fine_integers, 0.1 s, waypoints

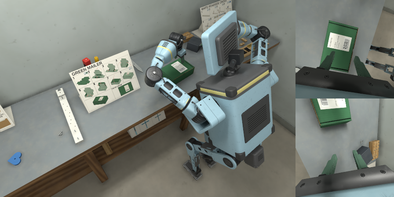R 502 -227 198, 43 3 -90, 90 6 43, 50. L 510 26 193, 2 -31 -95, -100 -5 0, 60. Base. Camera -219 819 1053, 51 -36 -78, -57 -82 0
50203,-22717,19802,19159,20426,4650,4955,51024,2634,19252,21087,-19971,3415,6004,0,0,0

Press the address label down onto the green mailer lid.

50098,-22697,19819,19165,20422,4651,4955,50580,4854,21027,20768,-19645,3829,6003,12,4,1
